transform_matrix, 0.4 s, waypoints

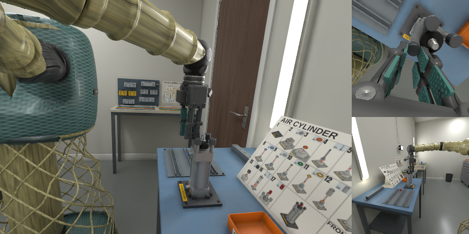R 598 -385 219, 0 0 -100, 27 -96 0, 20. Base. Camera 471 -862 376, 16 96 -22, 99 -15 6
matrix: 0.963 0.269 -0.002 0.598 0.269 -0.963 0.000 -0.385 -0.002 0.000 -1.000 0.219; gripper: 0.020
base: 0.000 0.000 0.000

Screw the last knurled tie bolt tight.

matrix: 0.863 -0.504 -0.002 0.600 -0.504 -0.863 0.002 -0.371 -0.003 -0.001 -1.000 0.219; gripper: 0.012
